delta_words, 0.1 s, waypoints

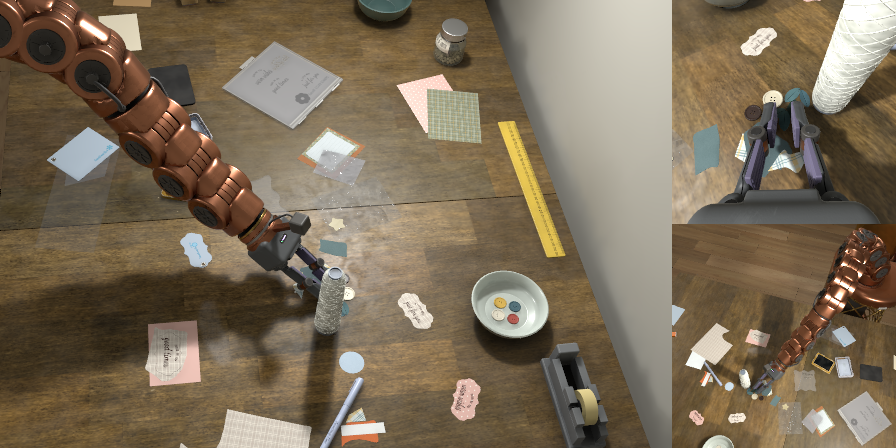R 94 1215 776, 77 53 -35, -42 0 -91, 16. Camera 1234, 7 80 59, 100 -9 0

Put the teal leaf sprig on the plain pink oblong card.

R down 1 tipaway 0 close 5
